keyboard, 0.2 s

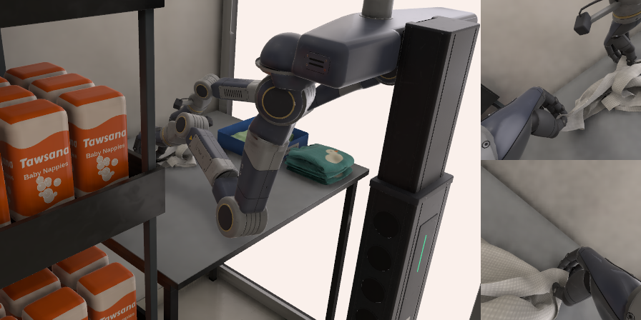R -156 746 1658, 4 100 -3, -75 5 66, 24, tips 16 31 122, 21 68 125, 4 72 124, -13 70 122, -27 72 110. L -219 689 1408, -26 94 23, 71 35 -61, 0, tips 17 -45 122, 21 -56 125, 4 -55 124, -13 -51 122, -27 -53 109. Base. Camera 1560, 2 44 90, 100 -6 0

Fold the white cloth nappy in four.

R> d2 s2 x18 thumb 1 7 -2 index 1 -5 -2 middle 0 -5 -1 ring 0 -4 0 little 0 -4 0
